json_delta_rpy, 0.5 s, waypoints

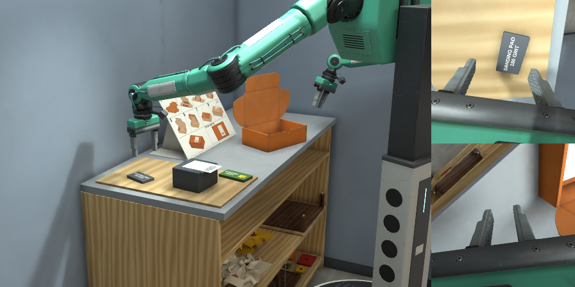R 542 -272 131, 15 34 -93, -1 94 34, 30. L 515 672 115, -1 -1 -100, -14 99 -1, 79. Base. Camera -1119 1672 730, 74 -60 -30, -63 -78 0

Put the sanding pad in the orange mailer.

{"right": {"position": {"x": 0.1, "y": -0.6, "z": -0.3}}, "left": {"position": {"x": 1.9, "y": 21.0, "z": -0.8}, "rotation": {"roll": 0.4, "pitch": 0.2, "yaw": -3.7}}, "base": {"forward": -0.2, "left": 0.2, "turn_left": 0.0}}
